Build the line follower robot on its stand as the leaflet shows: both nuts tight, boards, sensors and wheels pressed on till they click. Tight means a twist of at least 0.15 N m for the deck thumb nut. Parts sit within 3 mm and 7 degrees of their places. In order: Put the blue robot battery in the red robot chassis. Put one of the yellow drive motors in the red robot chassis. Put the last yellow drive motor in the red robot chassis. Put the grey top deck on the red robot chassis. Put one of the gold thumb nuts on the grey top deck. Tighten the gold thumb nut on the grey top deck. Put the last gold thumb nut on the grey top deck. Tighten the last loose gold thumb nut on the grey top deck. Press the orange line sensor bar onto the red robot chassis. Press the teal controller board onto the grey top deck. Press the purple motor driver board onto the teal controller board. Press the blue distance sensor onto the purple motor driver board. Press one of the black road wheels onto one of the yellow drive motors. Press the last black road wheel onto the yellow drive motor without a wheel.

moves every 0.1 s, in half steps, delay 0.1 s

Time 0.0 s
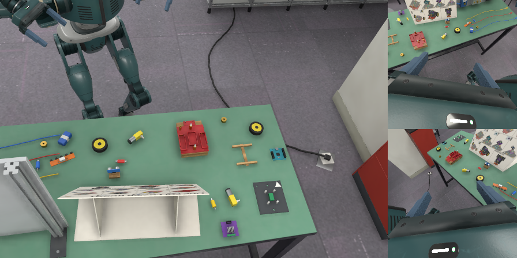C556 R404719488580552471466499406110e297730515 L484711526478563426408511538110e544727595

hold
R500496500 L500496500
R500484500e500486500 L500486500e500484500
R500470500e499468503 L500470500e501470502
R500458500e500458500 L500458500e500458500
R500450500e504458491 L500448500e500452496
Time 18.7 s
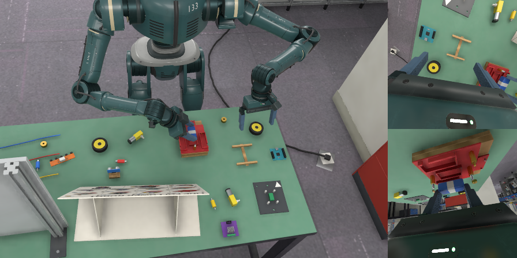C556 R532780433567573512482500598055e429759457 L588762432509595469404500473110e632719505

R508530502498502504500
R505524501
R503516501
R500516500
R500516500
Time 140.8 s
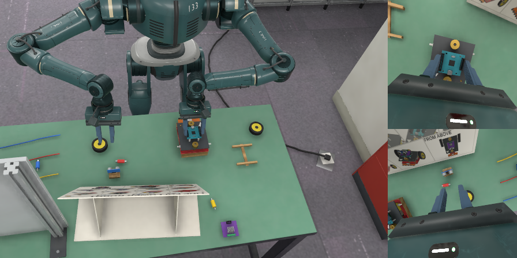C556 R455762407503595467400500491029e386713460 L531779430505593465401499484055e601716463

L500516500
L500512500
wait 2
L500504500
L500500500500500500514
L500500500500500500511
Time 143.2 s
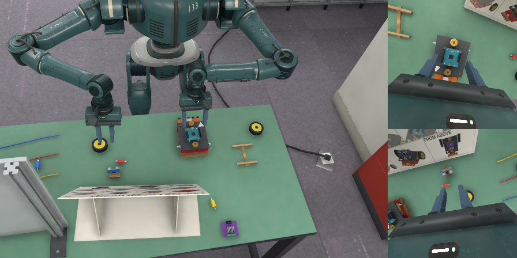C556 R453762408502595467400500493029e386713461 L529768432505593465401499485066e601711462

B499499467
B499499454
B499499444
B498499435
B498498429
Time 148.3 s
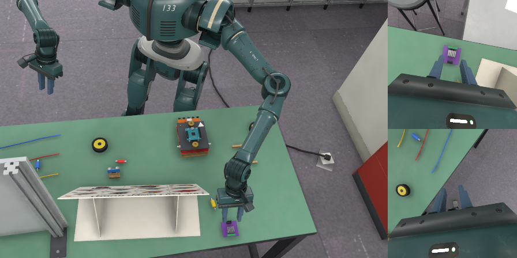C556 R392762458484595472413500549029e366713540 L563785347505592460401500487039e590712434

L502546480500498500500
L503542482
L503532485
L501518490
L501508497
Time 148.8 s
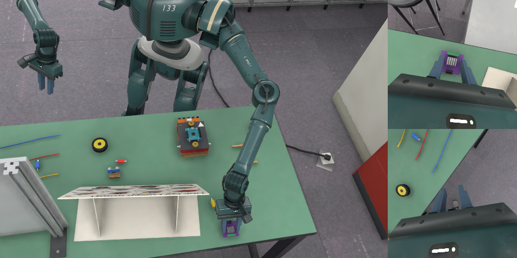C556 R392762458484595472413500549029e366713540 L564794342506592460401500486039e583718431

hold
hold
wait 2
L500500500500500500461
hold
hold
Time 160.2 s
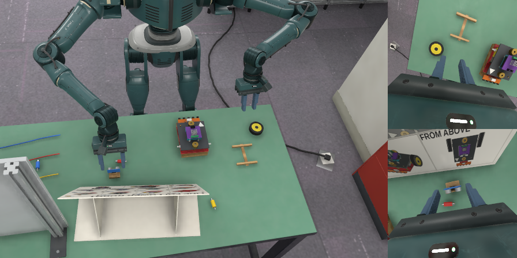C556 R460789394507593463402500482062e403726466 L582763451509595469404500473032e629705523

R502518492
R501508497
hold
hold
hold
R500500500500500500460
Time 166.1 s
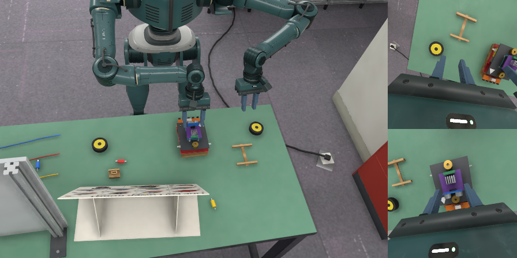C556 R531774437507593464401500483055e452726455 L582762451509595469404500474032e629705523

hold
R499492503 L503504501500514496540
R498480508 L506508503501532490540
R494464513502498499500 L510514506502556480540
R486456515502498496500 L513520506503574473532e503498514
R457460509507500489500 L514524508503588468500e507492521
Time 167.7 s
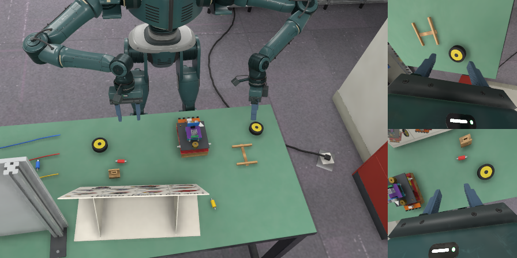C556 R464763431507595469401504489055e390718473 L593779457510589456545535582076e632706537

R402498482498504508500e445472552 L517524509502588455500e504498516
R434500489499504505500 L516522507500584456500e503494517
R467500494 L515518505498574460500
R487500498 L511514503498558469500
L506512503498540476500
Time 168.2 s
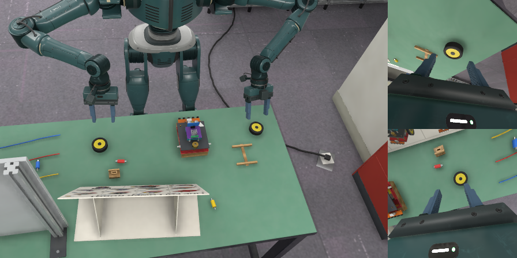C556 R449762428503594467400500492055e381714482 L597784458510585448595507529076e632706541

L505506501498522485500
L501504502499512494500
hold
hold
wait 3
L501512490
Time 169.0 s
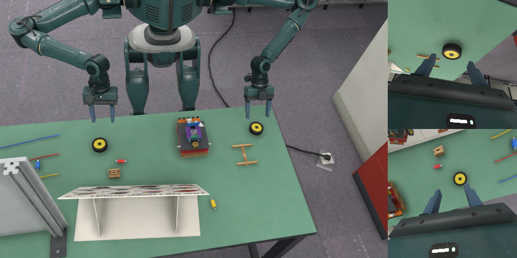C556 R449762428502594467400500492055e381714482 L598785459510584446598500518076e632706542

L502526480
L501536474
L503538473
L503536477
L503530482
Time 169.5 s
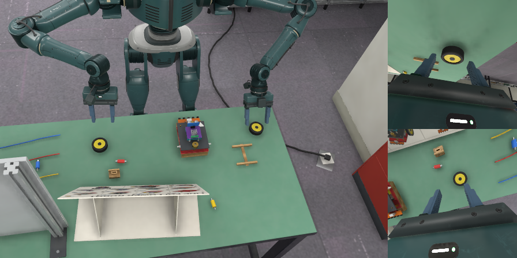C556 R449762428502594467400500492055e381714482 L598793453510584446598500518076e631709533

L502518487
L501508495
hold
L500500500
hold
hold
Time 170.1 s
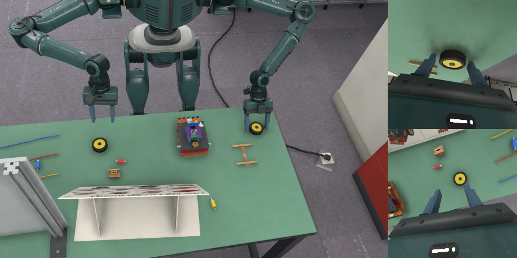C556 R449762428503594467400500492055e381714482 L599796451510584446598500518076e630710531

L500500500502500499460
L500500500502500499460
L500500500500500500460
L500500500500500500460
L500500500500500500490
L500500500500500500490
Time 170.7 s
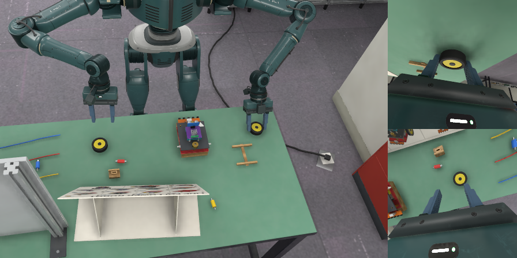C556 R449762428503594467400500492055e381714482 L599796451510584447598500518058e630710531

L500500500500500500490
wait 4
L499492498499498503500
L493480495501496509500
L480462489504484528500
L464450481509470548500
L449446472516460564500
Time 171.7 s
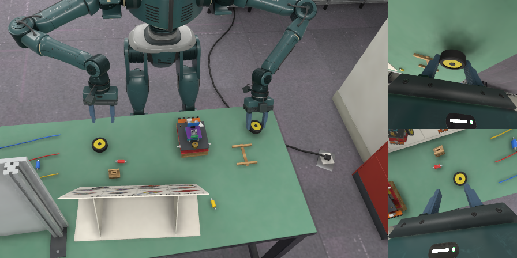C556 R449762428503594467400500492055e381714482 L593788448496587451591524534058e631707532

L439450466524454574500
L427456461531450579500
L417464455538446582500
L413482453547446582500
L414502455553448580500
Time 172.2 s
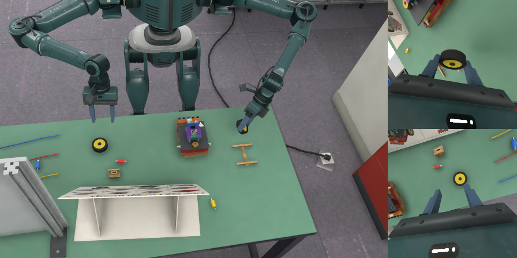C556 R449762428502594467400500492055e381714482 L575779438455583468539551577058e627707520

L421524458561450578500
L431542464564456572500
L445546472557466559500
L461540481546474545500
L478526490530484529500
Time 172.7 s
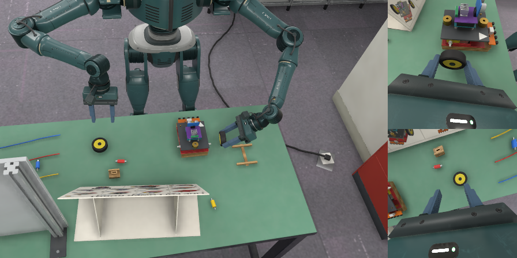C556 R449762428502594467400500492055e381714482 L558788429421559484486508599058e615724504

L491514496515492514500
L499504498
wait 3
L500500500
hold
hold
L483500491
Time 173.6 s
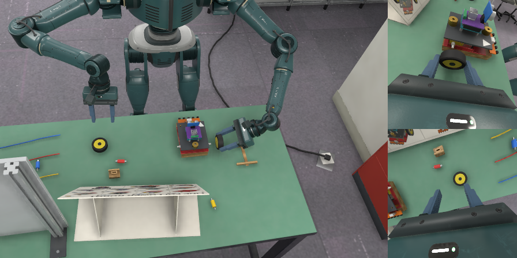C556 R449762428503594467400500492055e381714482 L557790428418555485483501598058e613727503

L469498486500502500500
L471498489
L483500494
L489500497
L492498498
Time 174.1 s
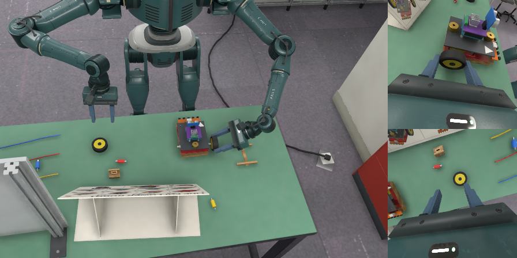C556 R449762428502594467400500492055e381714482 L551790426417555486484501599058e611728500

L493498500
L494498501
L496502500
L496502498
L492502498
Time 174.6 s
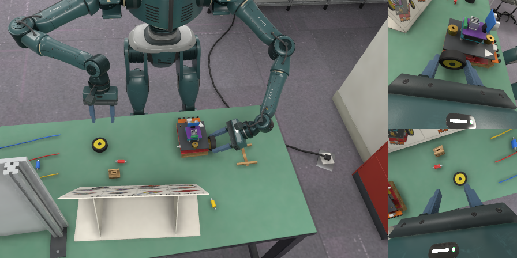C556 R449762428502594467400500492055e381714482 L550790426417555486484501599058e610728500

L487500498
L487500498
L490500499
hold
hold
L496500500
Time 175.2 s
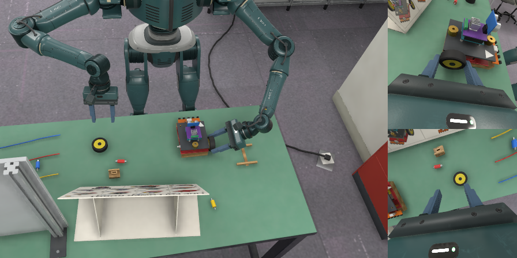C556 R449762428502594467400500492055e381714482 L549790425418555486483501599058e610728500

L498500501500500500514
hold
hold
hold
hold
L502500499
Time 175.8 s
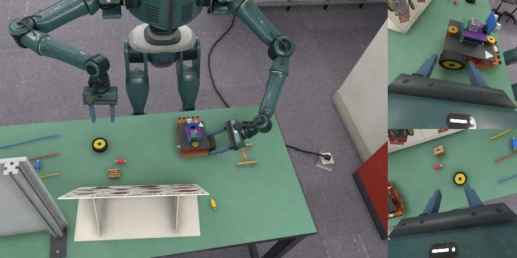C556 R449762428503594467400500492055e381714482 L548790426418555486483501599072e610728500

hold
hold
hold
R497504499500486504521 L505496501
R497508499499468510500 L515490503
R496514500497446518500 L531480505503498498500
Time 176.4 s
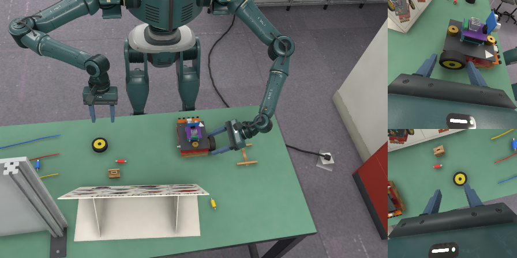C556 R449763428503595467401498485060e381714482 L549789426418555486483501599072e611727500

R493520500496424525500 L541472511509494495500
R491522501495410531500 L544470521520482486500
R493522500493408532500 L544468528532468479500
R493524500494406533500 L542468533541452472500e540414534
R491524501496408533500 L540468537544442468500e531400526
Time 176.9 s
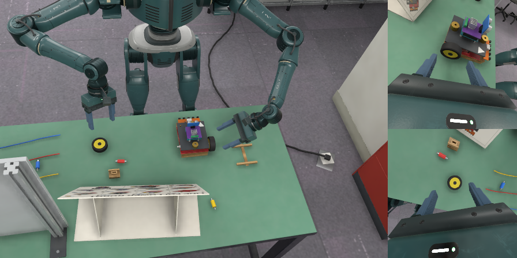C556 R447768428503594465441474424076e379714484 L560781431428567483465486593072e620713507

R491522501495412531500e492494509 L537468536541438467500
R491522501495414531500e493494508 L537470536536434470500
R493518500492418530500e496492505 L538468534530434471500e504418519
R494522501495420531500 L538470534525432474500e497424518
R495520499495420531500 L538468534520430475500e493430516
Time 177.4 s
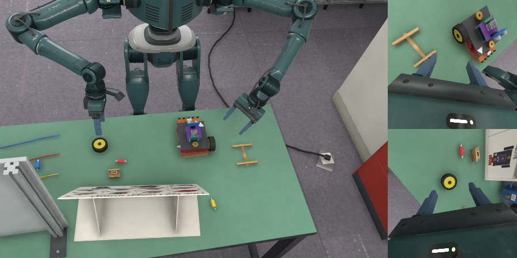C556 R445774428505593463521463410076e378713486 L570773440462589475416478550072e623689513

R492520498494420529500 L538468534513430474500e501460522
R493520500492420530500 L537468532508432474500e510492526
R493520500492418534500 L533470529501436478500e514516524
R493522500493412536500 L531472526498440480500e514524520
R493522500492412534500 L524480518497456486500e510522513
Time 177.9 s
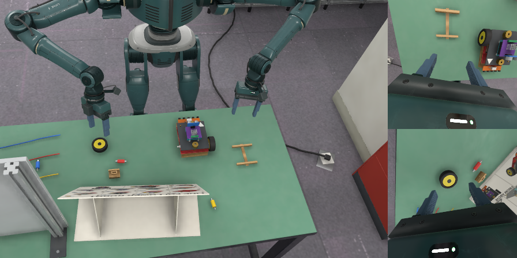C556 R443780428505592461586476455076e377712487 L580765449498595469401495491072e626686520

R493522500491418533500 L513488511498474492500e506516506
R495516499493434527500 L505494504
R496512500493452520500
R497506499495472512500
R498504501499484505500
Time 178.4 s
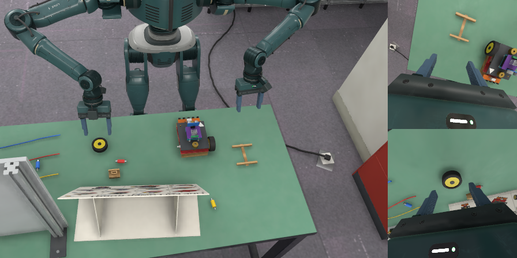C556 R441784428507591458599498514076e376712488 L582762451508595468403500474072e626688521

R500502500499494503500
hold
hold
hold
hold
R501514495
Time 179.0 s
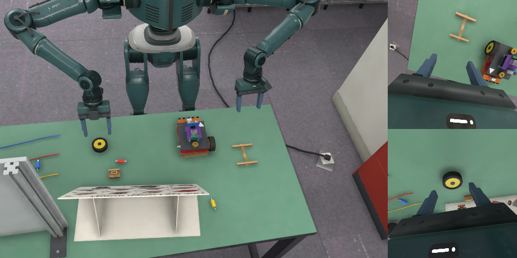C556 R441785428507590458598500518076e376712488 L582762451508595469403500474072e626688521

R503528489 L500500500500498500500
R503538485
R503542482
R503540482
R504534486
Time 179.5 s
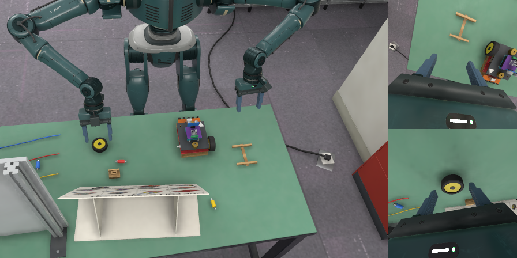C556 R442793424507591458598500518076e379716484 L582762451509595469404500474072e626688521

R501520490
R500510496
hold
R500500500
hold
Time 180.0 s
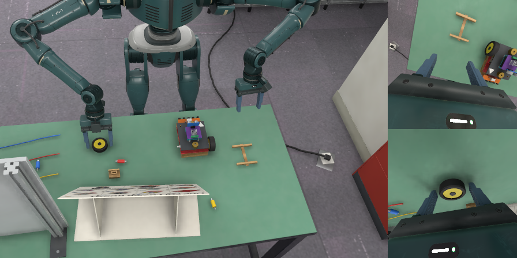C556 R443797422507590458598500518076e381717483 L582762451509595469404500474072e626688521

hold
R500500500500500500460
R500500500500500500460
R500500500500500500460
R500500500500500500460
R500500500500500500490
R500500500500500500490
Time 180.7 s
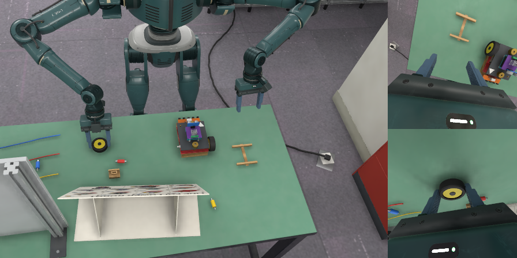C556 R443797422507590458598500518058e381717483 L582762451509595469404500474072e626688521

R500500500500500500490
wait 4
R504490500502502496500
R511476499505506493500
R531454498514518476500
R556434498524532457500
R584426498536546442500
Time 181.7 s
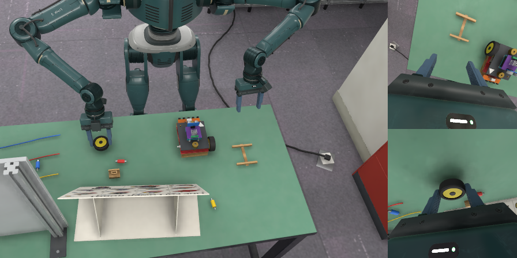C556 R447790422516592464599486508058e380715483 L582762451509595469404500474072e626688521

R608430496549556433500
R625446493560560431500e538508458
R634464492568560433500
R634492492574554439500
R630518494578550444500
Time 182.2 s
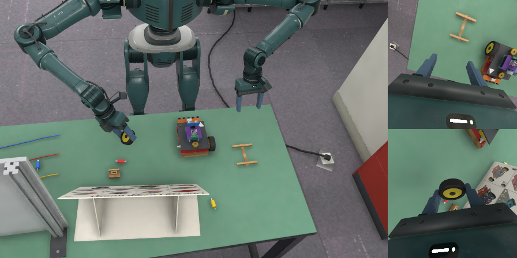C556 R478775420557581491564449443058e391719472 L582762451509595469404500474072e626688521

R623542497583546448500
R608558496583540455500
R581560497571530464500
R557550499554520474500
R533534502533510486500
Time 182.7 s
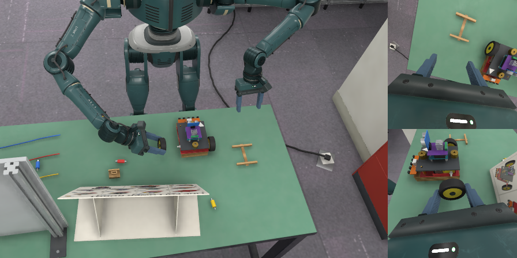C556 R507788419588546514519493402058e413740467 L582762451509595469404500474072e626688521

R514516501515504494500
R503506501505502497500
hold
hold
hold
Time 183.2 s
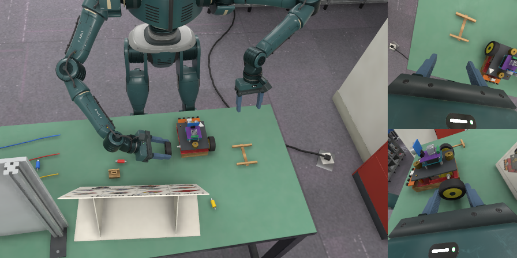C556 R509790419590542515517500401058e416743467 L582762451509595469404500474072e626688521

hold
R517496509499498503500
R532494516
R530496513
R519500505
R511498503 L500500500
